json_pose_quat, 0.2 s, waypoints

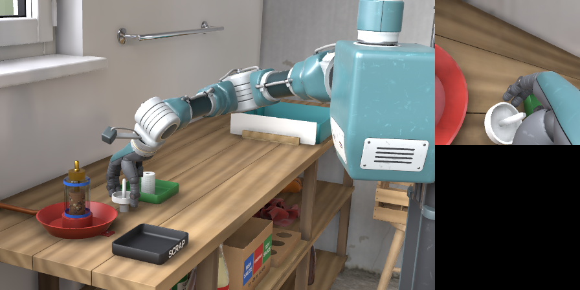R 526 -234 35, 1 -1 -100, 63 -78 1, 67, tips 15 6 124, 24 87 125, 6 87 125, -10 40 63, -21 39 57. Base. Camera 306 1106 502, 1 -97 -25, -100 -2 4
{"arm": {"position": [0.526, -0.234, 0.035], "rotation": [0.005, 0.942, 0.335, 0.002], "gripper": 0.067, "thumb": [0.015, 0.006, 0.124], "index": [0.024, 0.087, 0.125], "middle": [0.006, 0.087, 0.125], "ring": [-0.010, 0.040, 0.063], "little": [-0.021, 0.039, 0.057]}, "base": [0.000, 0.000, 0.000]}

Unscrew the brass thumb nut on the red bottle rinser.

{"arm": {"position": [0.526, -0.234, 0.055], "rotation": [0.005, 0.942, 0.336, 0.002], "gripper": 0.066, "index": [0.024, 0.088, 0.125], "middle": [0.006, 0.088, 0.125], "ring": [-0.010, 0.040, 0.065], "little": [-0.021, 0.039, 0.059]}, "base": [-0.001, 0.000, 0.000]}
